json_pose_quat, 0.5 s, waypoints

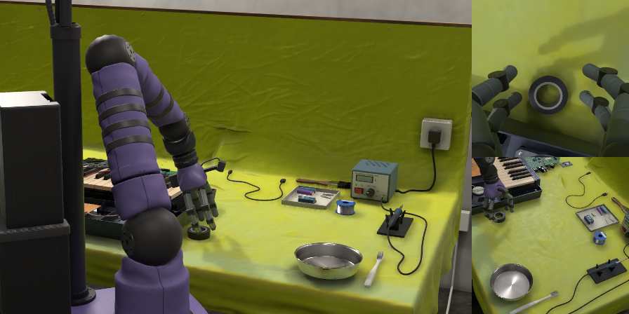R 312 359 44, 29 -14 -95, -44 -90 0, 74, tips 19 -45 146, 18 45 147, -18 45 147, -18 -45 147. Camera -349 -1314 672, 39 89 -25, 92 -40 2
{"arm": {"position": [0.312, 0.359, 0.044], "rotation": [0.036, 0.962, -0.221, 0.158], "gripper": 0.074, "thumb": [0.019, -0.045, 0.146], "index": [0.018, 0.045, 0.147], "middle": [-0.018, 0.045, 0.147], "ring": [-0.018, -0.045, 0.147]}}

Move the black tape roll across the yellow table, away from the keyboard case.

{"arm": {"position": [0.311, 0.360, 0.025], "rotation": [0.039, 0.956, -0.242, 0.159], "gripper": 0.069, "thumb": [0.019, -0.042, 0.146], "index": [0.018, 0.043, 0.146], "middle": [-0.018, 0.043, 0.146], "ring": [-0.018, -0.043, 0.146]}}
